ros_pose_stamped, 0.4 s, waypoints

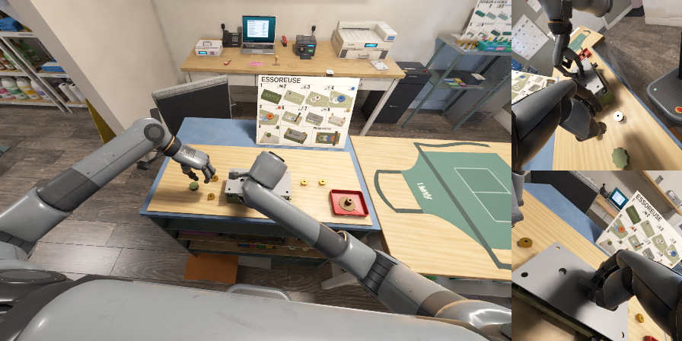R 490 25 110, 0 0 -100, 100 3 0, 10, tips 17 33 123, 25 60 124, 6 60 124, -13 42 56. L 465 235 115, 0 0 -100, -5 100 0, 20, tips 17 -29 124, 25 -65 125, 6 -65 125, -13 -41 66. Base. Head 6 53. Camera 124 8 643, 60 6 -80, 10 -99 0
right_pose: {position: {x: 0.4905, y: 0.0248, z: 0.1096}, orientation: {x: 0.695, y: 0.719, z: 0.000, w: 0.002}}
right_gripper: {position: 0.0103}
right_thumb: {thumb_x: 0.0165, thumb_y: 0.0332, thumb_z: 0.1229}
right_index: {index_x: 0.0247, index_y: 0.0599, index_z: 0.1245}
right_middle: {middle_x: 0.0056, middle_y: 0.0601, middle_z: 0.1241}
right_ring: {ring_x: -0.0135, ring_y: 0.0418, ring_z: 0.0564}
left_pose: {position: {x: 0.4651, y: 0.2354, z: 0.1154}, orientation: {x: -0.024, y: 1.000, z: 0.001, w: 0.001}}
left_gripper: {position: 0.0195}
left_thumb: {thumb_x: 0.0167, thumb_y: -0.0287, thumb_z: 0.1237}
left_index: {index_x: 0.0251, index_y: -0.0648, index_z: 0.1247}
left_middle: {middle_x: 0.0056, middle_y: -0.0647, middle_z: 0.1245}
left_ring: {ring_x: -0.0131, ring_y: -0.0407, ring_z: 0.0664}
base: {forward: 0.0000, left: 0.0000, turn_left: 0.000}
head: {pan: 0.105, tilt: 0.927}

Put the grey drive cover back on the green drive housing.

right_pose: {position: {x: 0.4892, y: 0.0246, z: 0.1041}, orientation: {x: 0.692, y: 0.722, z: 0.014, w: -0.001}}
right_gripper: {position: 0.0000}
right_thumb: {thumb_x: 0.0198, thumb_y: 0.0569, thumb_z: 0.1137}
right_index: {index_x: 0.0237, index_y: 0.0474, index_z: 0.1199}
right_middle: {middle_x: 0.0056, middle_y: 0.0488, middle_z: 0.1190}
right_ring: {ring_x: -0.0133, ring_y: 0.0418, ring_z: 0.0564}
left_pose: {position: {x: 0.4648, y: 0.2357, z: 0.1154}, orientation: {x: -0.024, y: 1.000, z: 0.001, w: 0.001}}
left_gripper: {position: 0.0192}
left_thumb: {thumb_x: 0.0167, thumb_y: -0.0285, thumb_z: 0.1238}
left_index: {index_x: 0.0248, index_y: -0.0649, index_z: 0.1247}
left_middle: {middle_x: 0.0056, middle_y: -0.0645, middle_z: 0.1245}
left_ring: {ring_x: -0.0134, ring_y: -0.0408, ring_z: 0.0659}
